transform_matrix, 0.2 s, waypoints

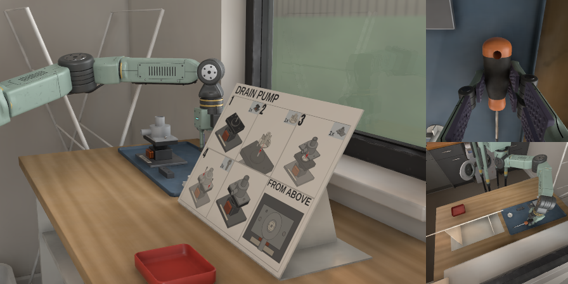R 838 -112 26, 0 -2 -100, 98 -22 1, 31. Base. Camera -20 -1272 403, 58 78 -22, 80 -60 0
matrix: 0.216 0.976 0.002 0.838 0.976 -0.216 -0.015 -0.112 -0.014 0.005 -1.000 0.026; gripper: 0.031
base: 0.000 0.000 0.000

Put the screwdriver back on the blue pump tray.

matrix: 0.216 0.976 0.000 0.838 0.976 -0.216 -0.003 -0.112 -0.003 0.001 -1.000 0.026; gripper: 0.055
